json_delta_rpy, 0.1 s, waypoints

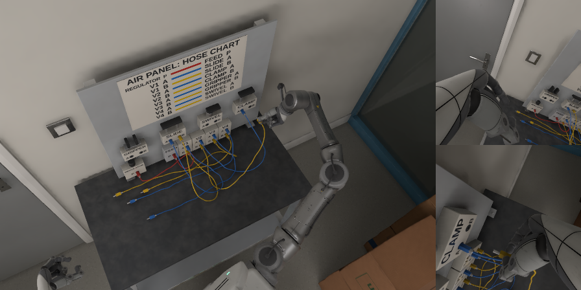R 543 -636 234, 47 70 -54, -11 -56 -82, 0, tips 18 40 123, 19 62 123, 7 49 68, -11 47 61. L 463 276 449, 15 -79 -59, -97 -24 8, 13, tips 16 -30 122, 18 -72 123, 7 -47 80, -11 -43 71. Base. Camera 10 137 1598, 36 -35 -87, -66 -75 2

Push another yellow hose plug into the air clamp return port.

{"right": {"position": {"x": 34.5, "y": -19.5, "z": -16.4}, "rotation": {"roll": 1.1, "pitch": 0.9, "yaw": -3.1}, "thumb": {"thumb_x": 2.0, "thumb_y": 17.3, "thumb_z": -7.6}, "index": {"index_x": 3.3, "index_y": -15.5, "index_z": -8.5}, "middle": {"middle_x": 0.0, "middle_y": -0.5, "middle_z": 0.3}, "ring": {"ring_x": 0.0, "ring_y": 0.0, "ring_z": -0.1}}, "left": {"rotation": {"roll": -0.2, "pitch": 0.2, "yaw": 0.1}, "grip": 0.12, "thumb": {"thumb_x": 0.3, "thumb_y": 0.1, "thumb_z": 0.0}, "index": {"index_x": 0.0, "index_y": 0.9, "index_z": 0.9}, "middle": {"middle_x": 0.0, "middle_y": 0.0, "middle_z": -0.4}, "ring": {"ring_x": -0.1, "ring_y": -0.8, "ring_z": -0.5}}, "base": {"forward": -0.3, "left": 0.1, "turn_left": 0.0}}
